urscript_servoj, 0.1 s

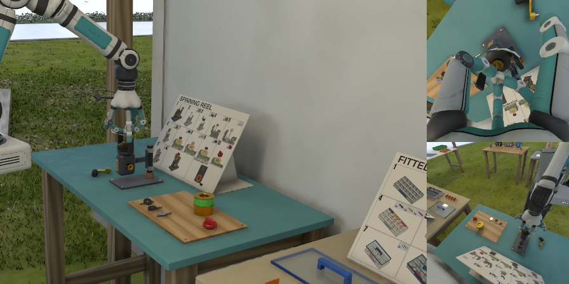R joints 19 11 114 0 55 -4, 496 -146 179, 0 0 -100, 97 -25 0, 18, tips 0 -17 132, 94 -31 143, 10 14 132, -10 14 132, -94 -30 143. Torso joints 675. Camera -685 -1595 655, 72 64 -26, 67 -74 4
servoj([0.3263, 0.1988, 1.9872, 0.0026, 0.9594, -0.0728])
rq_move(226)
set_thumb([0.000, -0.017, 0.132])
set_index([0.094, -0.031, 0.143])
set_middle([0.010, 0.014, 0.132])
set_ring([-0.010, 0.014, 0.132])
set_little([-0.094, -0.030, 0.143])
set_torso([0.675])

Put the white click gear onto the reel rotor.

servoj([0.3255, 0.2011, 1.9922, 0.0027, 0.9513, -0.0721])
rq_move(227)
set_thumb([0.000, -0.016, 0.132])
set_middle([0.010, 0.015, 0.132])
set_ring([-0.010, 0.015, 0.132])
set_little([-0.094, -0.031, 0.143])
